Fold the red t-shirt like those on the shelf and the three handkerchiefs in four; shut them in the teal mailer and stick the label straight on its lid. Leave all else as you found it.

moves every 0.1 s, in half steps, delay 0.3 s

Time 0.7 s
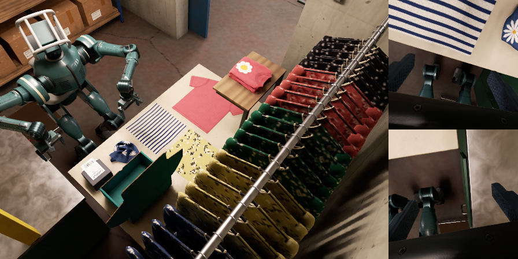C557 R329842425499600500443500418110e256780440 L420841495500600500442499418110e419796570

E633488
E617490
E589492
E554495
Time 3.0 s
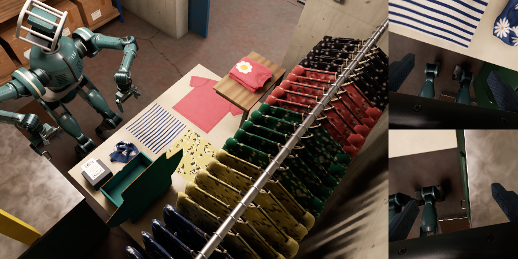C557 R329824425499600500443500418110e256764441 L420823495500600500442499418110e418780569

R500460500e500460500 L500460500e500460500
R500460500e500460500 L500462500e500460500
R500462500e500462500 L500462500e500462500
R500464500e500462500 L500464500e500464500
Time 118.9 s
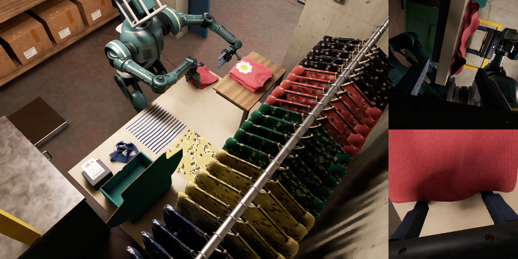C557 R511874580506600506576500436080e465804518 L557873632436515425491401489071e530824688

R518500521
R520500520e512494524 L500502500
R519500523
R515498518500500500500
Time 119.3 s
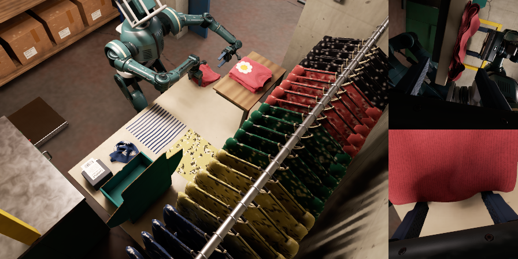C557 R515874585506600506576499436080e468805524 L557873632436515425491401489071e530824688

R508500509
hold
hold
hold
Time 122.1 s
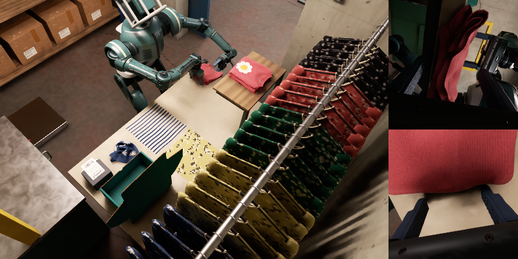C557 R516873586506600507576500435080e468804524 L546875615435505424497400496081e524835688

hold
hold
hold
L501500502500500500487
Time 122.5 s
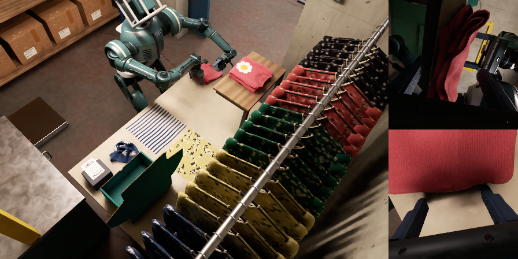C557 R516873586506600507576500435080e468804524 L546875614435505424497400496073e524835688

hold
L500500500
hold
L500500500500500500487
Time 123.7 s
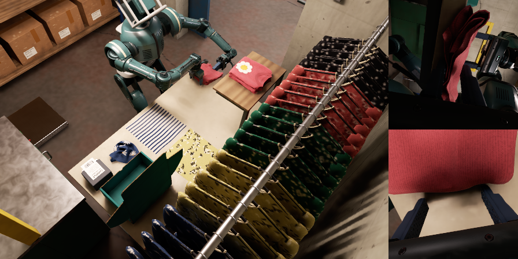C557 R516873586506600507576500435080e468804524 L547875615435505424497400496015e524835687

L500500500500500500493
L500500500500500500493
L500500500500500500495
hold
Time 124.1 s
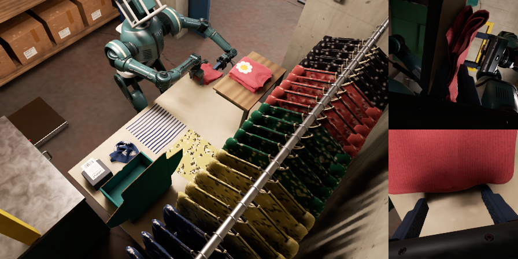C557 R516873586506600507576500435080e468804524 L547875616435505424497400496011e524835687

hold
hold
hold
hold
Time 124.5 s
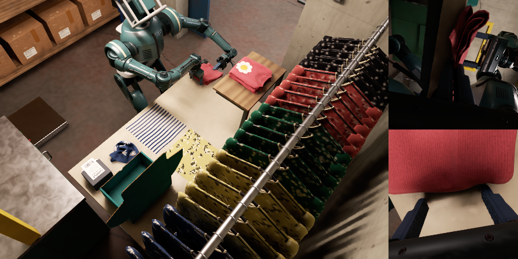C557 R516873586506600507576500435080e468804524 L547875616435505424497400496004e524835687

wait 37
R505500506 L505498506
R510500512 L510496512
R511500517 L516496516
R513500515 L515498518
R513500515 L515500518
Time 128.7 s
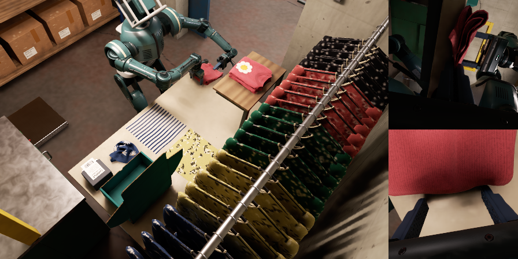C557 R517873587506600507576500435080e469804526 L548874617435505424497400496004e524834687

R513500515 L514500517
R512500514 L512500514
R510500512 L508500509500500500513
L504496505
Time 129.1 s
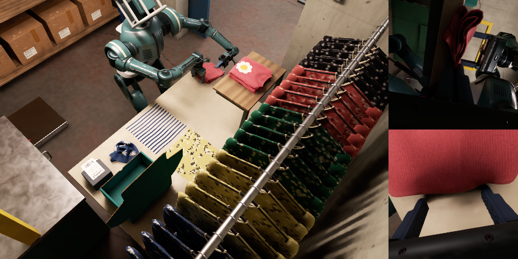C557 R520873590506600507576500435080e470804530 L552874621435505424497400496004e525835686

L501492502500500500520
R500500500 L501488502
L500488500
hold
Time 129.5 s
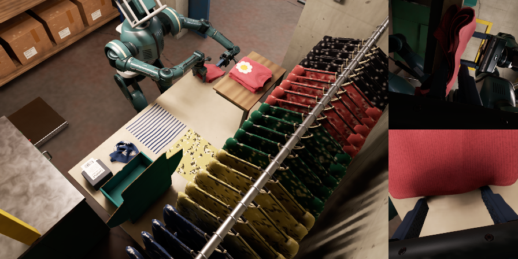C557 R521873592506600507576500435080e471805532 L553873622435505424497400496025e526834686

hold
L495500494
L490500488
L488500486
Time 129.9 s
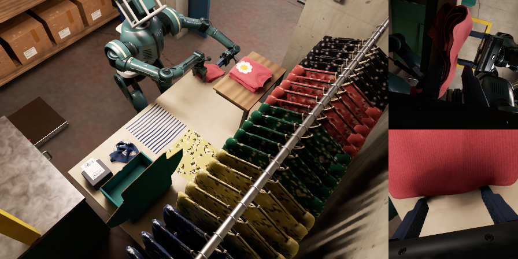C557 R521873592506600507576500435080e471805532 L553872622435505424497400496028e526833687

L487500485
L487500485
L487500485
L487500485
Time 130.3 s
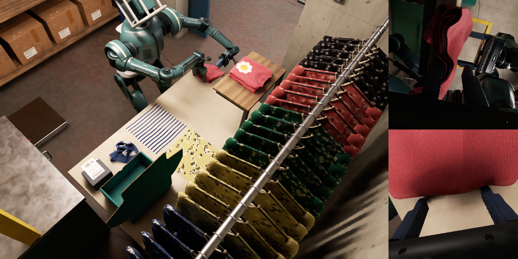C557 R521873592506600507576500435080e471805532 L550872619435505424497400496028e525833688

L488500486
L490500488
L491500489
hold
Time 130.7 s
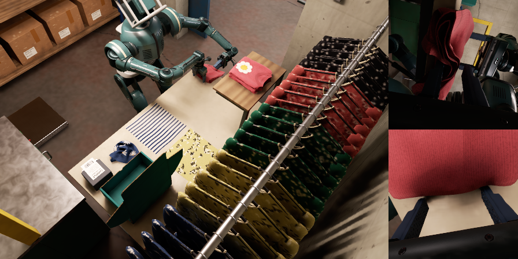C557 R521873592506600507576500435080e471805532 L547872616435505424497400496028e524833689

L497500497500500500487
R496500495 L499504498
R494500492 L499508498500500500490
R491500489 L499508498500500500492
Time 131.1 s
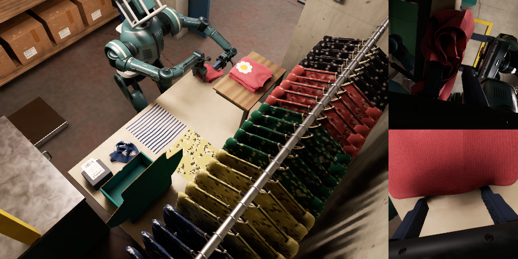C557 R521873592506600507576500435080e471805532 L546872615435505424497400496023e524833689

R491500489 L500506500500500500494
R491500489 L500504500
R492500491
hold
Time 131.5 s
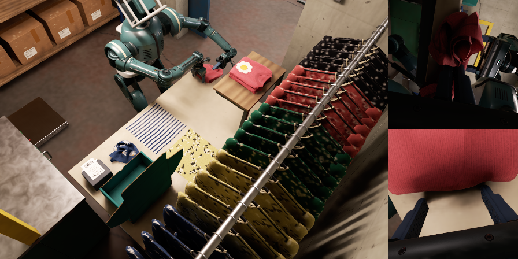C557 R519873590506600507576500435080e470805529 L546873615435505424497400496004e524834688

hold
hold
hold
hold
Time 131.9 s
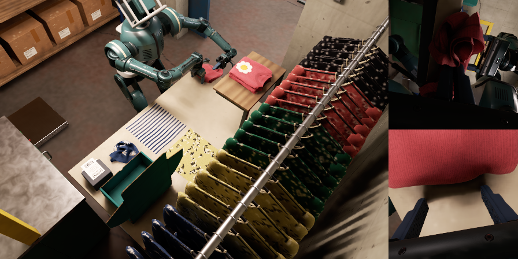C557 R518873589506600507576500435080e469805528 L546873615435505424497400496004e524835688

R499500498 L499502498
R497498497 L497502497500502500500
R491492486 L499502498502502499500
R483484477 L500500500505500496500
R478480474 L503498503508500494500
R478480474500498500500 L508494509508500494500
R478480474e485482470 L513490515508500494500
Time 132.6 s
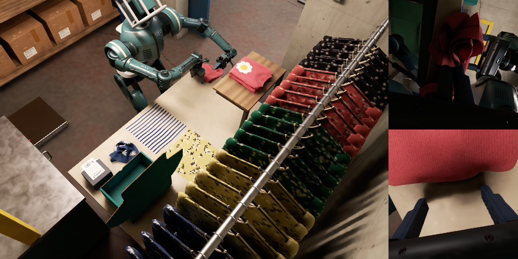C557 R517872587506600507576500435080e468803524 L546873615435506424496400495004e524834688

R478480474e483478467 L515490518508500494500
R478480474 L515486518506500492500
R478480474 L514484517506500495500
R478478474 L512482514506500495500
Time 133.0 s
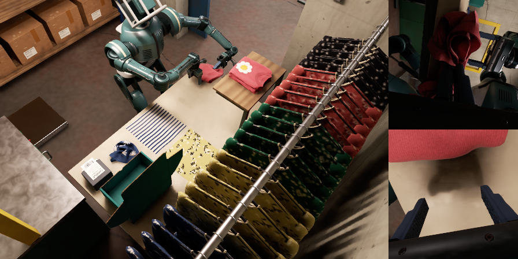C557 R512867581506600507577500436080e465800517 L548872617435514425491401489004e525830691

R477480472 L510480512508500494500
R478480474 L508478509508500494500
R479482476 L506480508506500495500
R487490485 L504488505
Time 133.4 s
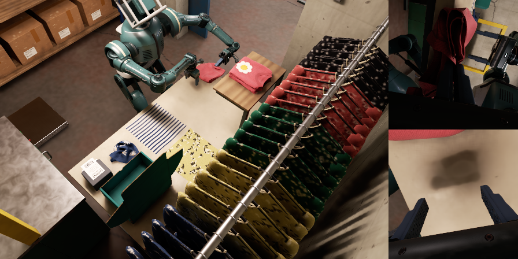C557 R507863576506600507576500435080e460797511 L551869621436521426487402484004e525825694

hold
L500500500500500500500
hold
hold
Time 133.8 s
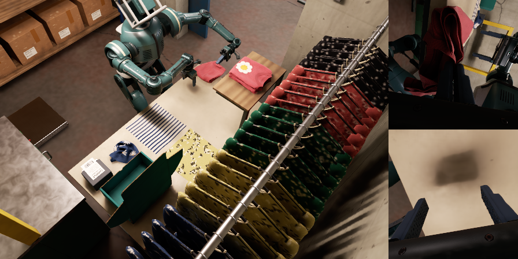C557 R504860571506600507576500435080e457796507 L552865622437525427484403481004e526822695

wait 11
R490486479 L496484495508500494500
R480472457 L492470491517500486500
R475468448 L490462488520500483500
R474470451 L490464488518500485500
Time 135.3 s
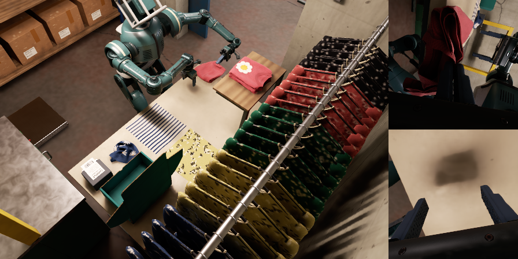C557 R504860571505600507576500436080e456795506 L552865622437526427483403480004e526820696

R474474451499500498500e456478464 L487466488518500485500
R473476452500502497500 L486466486518500485500
R473482455503500497500 L485466482517500483500
R473486455505500496500 L483468480519500482500
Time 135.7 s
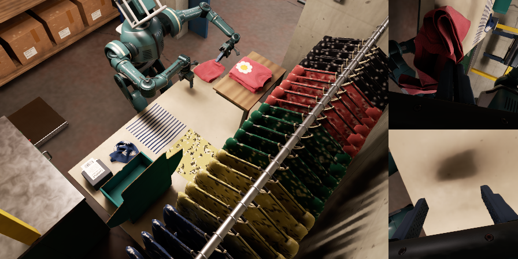C557 R498853560506600507576500435080e447791497 L550857619441544432472410467004e526806700

R471488456505500496500 L483466480520500483500
R471488456505500496500 L483466480520500483500
R471488456505500496500 L483468480520500483500
R474488459505500496500 L483470480518500485500
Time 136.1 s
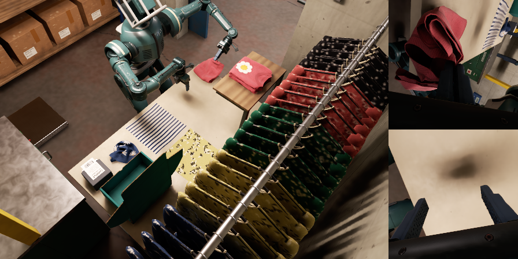C557 R492849550509599510576499435080e435790489 L546850615448561439460420454004e526795702

R485492476 L490482488511500491500
R496498493 L497494497
R500502500
hold
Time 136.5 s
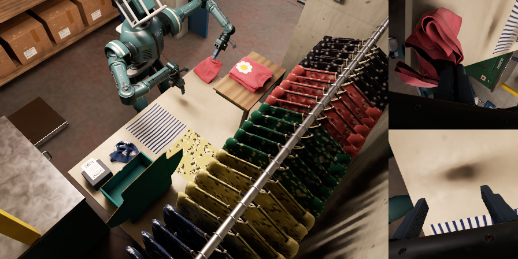C557 R486846541512598513576499435080e423791484 L543843611456574449452433444004e526795701

hold
hold
hold
hold
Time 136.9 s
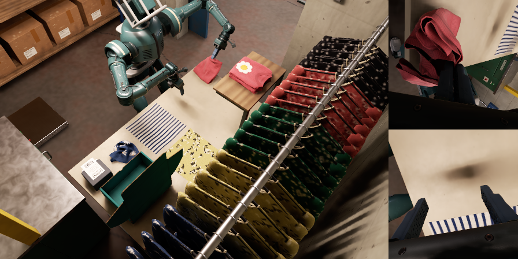C557 R486846541512598513576499435080e423791484 L543842611456574449452433444004e526795701

R487492485498506504500 L487488482512500490500
R474486469495514507500 L477474467523500481500
R469484460495516507500e468482493 L476468460526498475500
R471484462495516507480e464480491 L476470460526498475500
R469484463496516508500 L476470460525502477500
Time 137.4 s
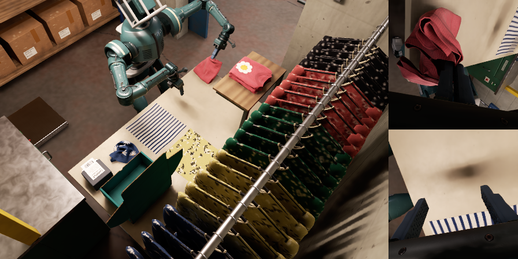C557 R484845539510599512574500433080e421790483 L541841608460579454449439440004e528805698

R470486468496514508500 L479472463522506479500e549518412
R473488471497512505500 L484478469513516481500e537494435
R477490475497512503500 L489484478506528485500e525488455
R478492480497512503500 L493488482501534489500e518484466
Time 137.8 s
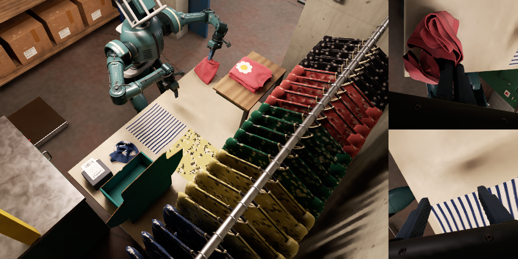C557 R477842531506600508565502424062e413787482 L536834599475592471439461431004e539816680

R478494480497512503500 L495490481501534489500e517480470
R478494480497512503500 L495492481501534489500e515480471
R478492480497512503500 L493490480501534489500e515478471
R478492480498512504500 L492490481501532489500e514478470
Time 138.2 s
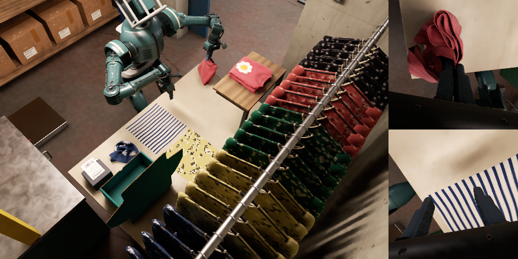C557 R472840525504600505558502418060e407786481 L533831594481596480422472444004e543813671

R478492480498512504500 L493490480501532489500e512478471
R476492478495510504500 L495490481501534489500e511476473
R476492478497510503490 L495490481501534489500e510474471
R479492481497512503500 L495490481501534489500e509474474
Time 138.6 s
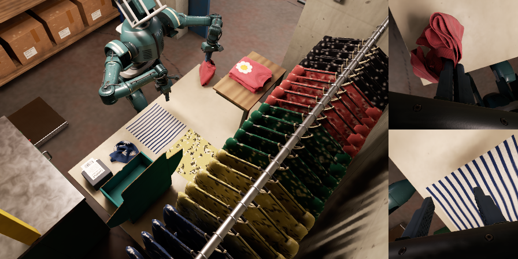C557 R467838521502600503550501413060e401785481 L532829590485598485408481465004e546808665

R482494481497512503500 L496492483499534490500e506472476
R486496486498510501500 L500496487499534493500e504476486
R487498490500510500500 L502498490499534493500e503478497
R489498493500510500500 L502498493498534494500e501482492
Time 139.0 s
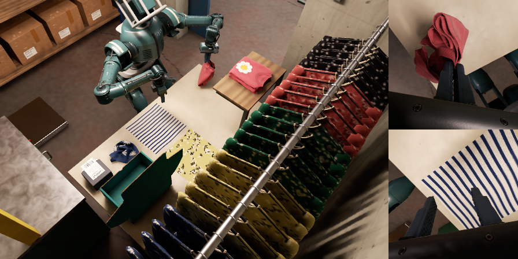C557 R462836516500600500542500409050e396785481 L530827586490599489401489491004e548802659

R491496492500510500500 L502498493498536494500e501486492
R491498492500510500500 L502498490499536496500e502482493
R491498492500510500500 L502498490499534496500e502488493
R489498491500510500500 L504498492498534494500e501494492
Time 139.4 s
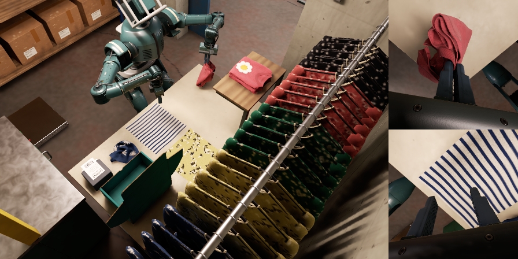C557 R459836514500600500535500406050e392785481 L531826584493599490402495517004e549798658

R489496491500510500500 L504498492498536494500
R491496492500510500500 L501500492498536494500
R491498492500510500500 L504500492499534496500
R491498492500510500500 L504498492499534496500
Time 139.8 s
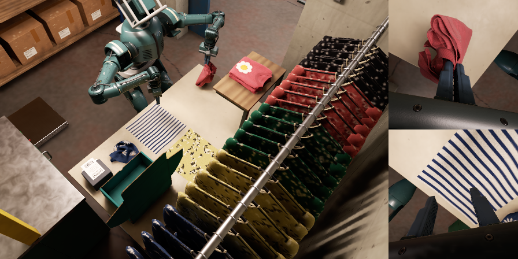C557 R457835512500600500528500404050e389785481 L531826582494599491410499543004e549796656

R491498492500510500500 L502498490499536493500
R489498493500510500500 L502498490499536493500e502490493
R488498492500510500500e490500503 L502498490498534494500e500480500
R489496491500510500500 L502498493498534494500e499484498
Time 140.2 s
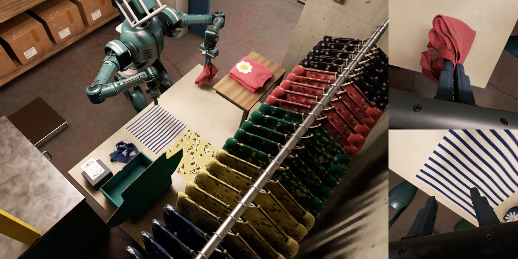C557 R455835511500600500520500402050e386785482 L532826580496599491424503565004e549797653

R491498492500510500490 L502498493499536496500
R491498492500510500500 L502498490499536496500
R492498494500510500500 L502498490498534494500
R492498496500510500500 L502500493498534494500
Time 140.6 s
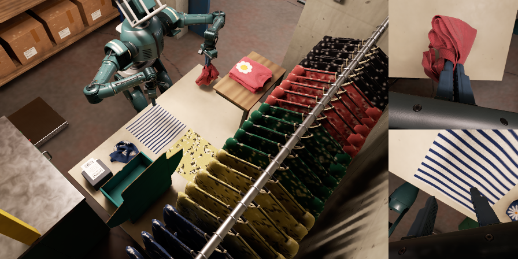C557 R453834509500600500513500401050e383786482 L532825578498600491445507583004e549794653

R493500498500508500500 L503500495499536496500
R495500497500508500500 L503500495500536494500
R495500497500508500500 L503500495500534494500
R495500497500508500500 L503500495499534496500
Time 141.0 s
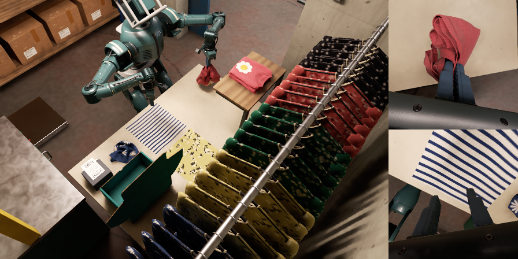C557 R451833508500600500505500400040e381787483 L533825576499599490470510595004e550795651

R493500498500508500500 L502500496499536496500
R493500498500508500500 L500500494499536496500
R495500497500508500500 L502500493499534493500
R496500498500508500500 L503500495499534493500
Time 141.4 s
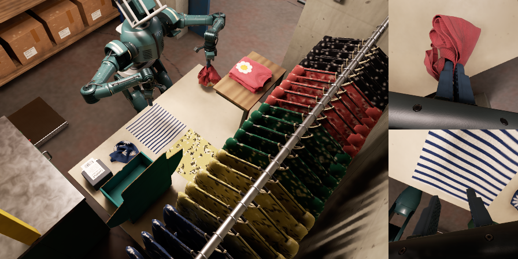C557 R450834507500600500499500400040e379787483 L534825575500599489496511599004e550795650

R496500498500508500500 L503500495499534496500
R496500498 L502500496499520498500
L500500500500506500500
hold
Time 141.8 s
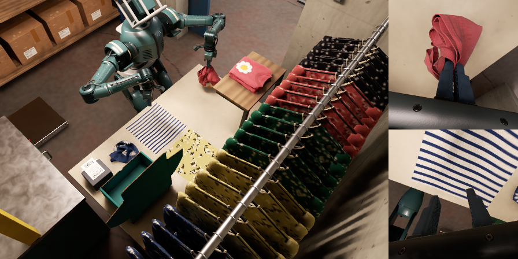C557 R448834507500600500493500400040e378787483 L534825574502599489524511597004e550796649

L500498500
hold
R500500500500502500500 L500500497500510497500
R496500498500506500500 L502500496499524496500e500496500
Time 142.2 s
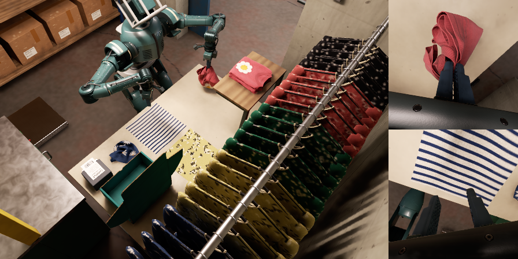C557 R448834506500600500492500400040e378787483 L534825573501599488529511595004e550796649

R493500498500508500500 L502500496499532496500
R493500498500508500500 L502500496499536496500
R495502497500508500500 L503500495500536494500
R495500497500508500500 L502500493500534494500
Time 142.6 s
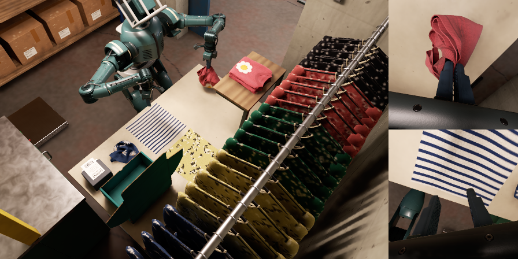C557 R448833506500600500489500401040e377787483 L534825573502599488540510591004e550795649

R496500498500506500500 L500500494499526496500
hold
hold
hold
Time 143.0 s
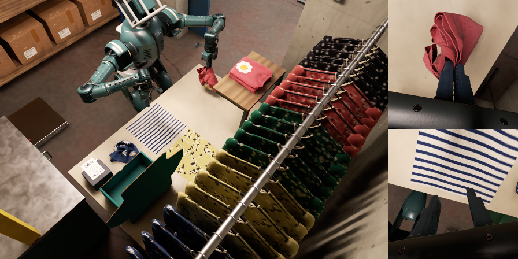C557 R446834506500600500483500401040e375788484 L535825572503599487563508577004e550796648

hold
hold
hold
hold
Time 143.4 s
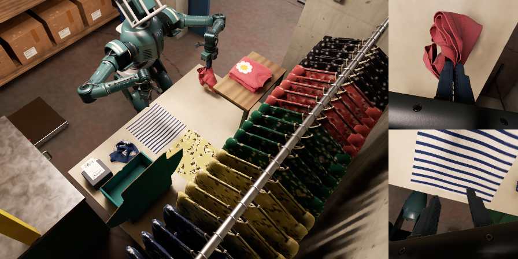C557 R446834506500600500482500402040e375788484 L535825571503599487565508576004e550796648

hold
hold
hold
hold
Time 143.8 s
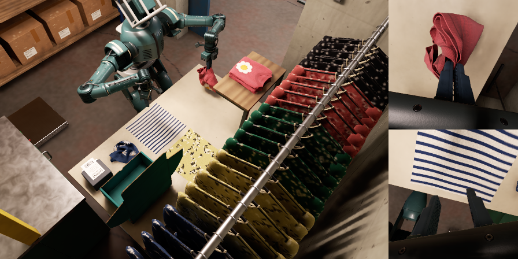C557 R446834506500600500482500402040e375788484 L535825571503599487565508576004e550796648

hold
hold
hold
hold
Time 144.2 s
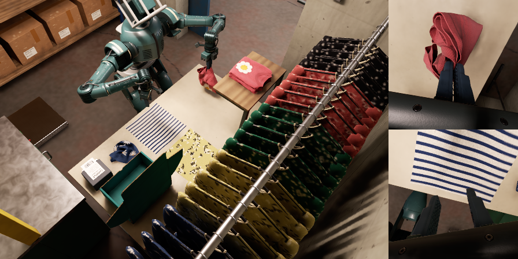C557 R446834506500600500482500402040e375788484 L535825571503599487565508576004e550796648

hold
hold
hold
hold
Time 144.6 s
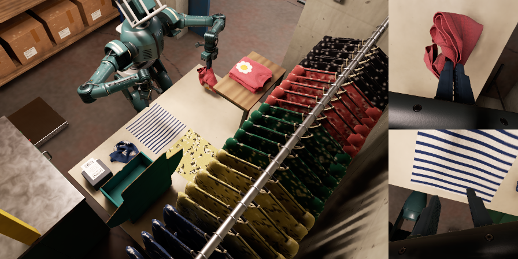C557 R446834506500600500482500402040e375788484 L535825571503599487565508576004e550796648

hold
hold
hold
hold
